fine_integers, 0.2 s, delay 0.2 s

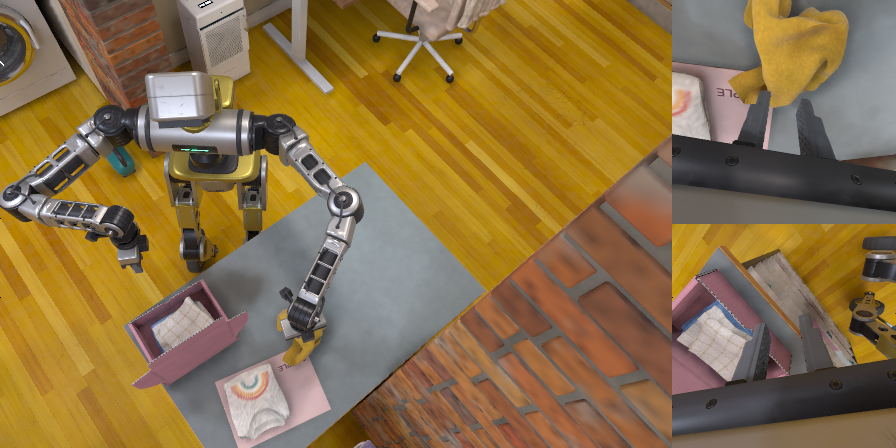R 380 -148 163, 15 1 -99, -97 -20 -15, 30. L 548 312 116, -2 5 -100, -35 94 5, 28. Base. Camera 881 281 1546, -42 7 -90, 0 100 8
37967,-14796,16258,-23554,19147,-1702,3016,54754,31226,11639,5548,-30833,-810,2787,0,0,0

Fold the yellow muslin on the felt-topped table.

37990,-14831,16234,-23553,19146,-1693,3016,59458,26694,8908,5026,-30948,-784,2787,-1,1,-4
